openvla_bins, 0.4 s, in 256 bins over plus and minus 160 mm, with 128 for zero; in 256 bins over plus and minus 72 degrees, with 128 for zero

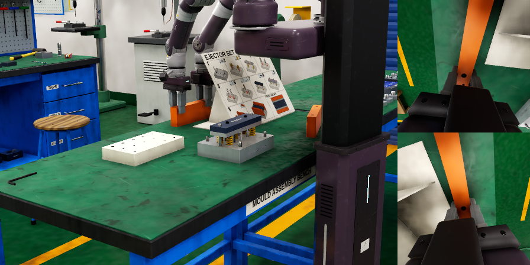R 21 -114 2186, 2 97 25, -77 -15 63, 30. L -76 -84 2075, 2 97 24, 77 14 -63, 30. Base. Camera 487, -2 -97 -25

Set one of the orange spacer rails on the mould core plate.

119 104 111 128 126 127 1 122 104 110 128 125 128 53 128 128 128
